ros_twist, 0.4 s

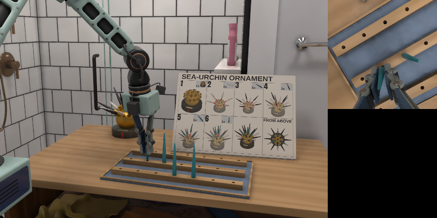R 462 -268 68, 16 -6 -99, -34 -94 0, 11. Base. Camera -542 -535 425, 95 20 -22, 21 -98 0

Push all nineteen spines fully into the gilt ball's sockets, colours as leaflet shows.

twist: {linear: {x: 0.092, y: 0.032, z: 0.144}, angular: {x: 0.07, y: -0.05, z: -0.03}}
gripper: {position: 0.000}
cmd_vel: {linear: {x: 0.000, y: 0.000}, angular: {z: 0.000}}
